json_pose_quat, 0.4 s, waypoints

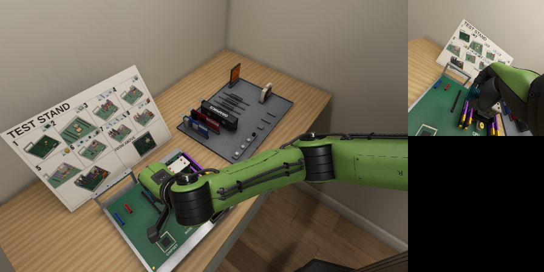R 474 -596 171, 4 -20 -98, 18 -96 21, 30, tips 15 24 124, 24 69 125, 6 69 125, -10 43 56. Base. Camera 500 -301 730, -32 -54 -78, -86 51 0
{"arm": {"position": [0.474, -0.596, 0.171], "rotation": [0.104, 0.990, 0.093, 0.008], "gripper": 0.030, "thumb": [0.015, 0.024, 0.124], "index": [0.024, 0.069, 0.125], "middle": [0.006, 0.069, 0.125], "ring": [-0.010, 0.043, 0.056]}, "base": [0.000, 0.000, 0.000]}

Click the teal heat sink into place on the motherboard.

{"arm": {"position": [0.501, -0.522, 0.131], "rotation": [0.020, 0.993, 0.113, 0.005], "gripper": 0.015, "thumb": [0.020, 0.064, 0.107], "index": [0.021, 0.049, 0.118], "middle": [0.006, 0.049, 0.117]}, "base": [0.000, 0.000, 0.001]}
